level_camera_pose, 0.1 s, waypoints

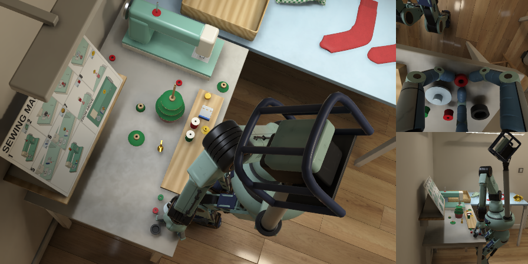R 150 1637 237, 0 100 0, -60 -1 -80, 30, tips 0 -23 132, 20 11 132, -20 12 132. Base. Camera 1637, 13 93 33, 99 -14 0
R538909309500600500440499420030t500500500i500500500m500500500 B500500500

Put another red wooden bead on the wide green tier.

R538910309500600500440499420021t500504500i496497500m505498500
